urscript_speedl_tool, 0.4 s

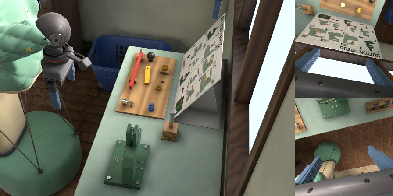R -219 751 750, 0 100 1, -19 1 -98, 110. L 264 701 1138, 0 100 1, 19 -1 98, 110. Base. Camera 1122, 2 72 69, 100 -3 0

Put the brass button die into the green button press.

speedl(in_tool([0.005, -0.010, -0.002, -0.01, 0.00, 0.00]), a=5) # right
rq_move(0) # right
speedl(in_tool([-0.005, 0.011, 0.004, 0.01, 0.00, 0.00]), a=5) # left
rq_move(0) # left
set_base([-0.030, -0.066, 0.002])
